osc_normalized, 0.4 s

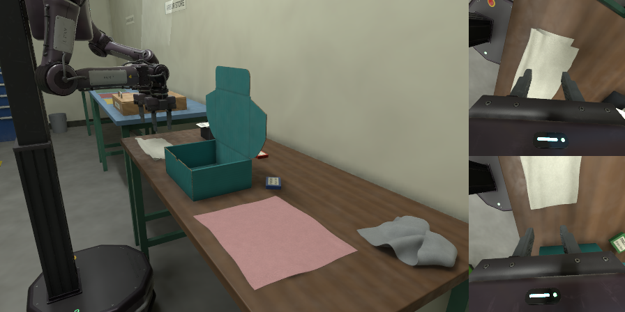R 336 -130 141, 1 0 -100, 100 1 1, 45. L 352 147 120, 0 0 -100, 94 33 0, 52. Base. Camera -10 -1341 446, 46 83 -33, 87 -49 0

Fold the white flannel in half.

[-0.076, -0.241, 0.041, 0.000, 0.000, 0.000, 0.18, -0.007, -0.146, -0.073, 0.011, -0.003, 0.457, -0.02, 0.000, 0.000, 0.000]
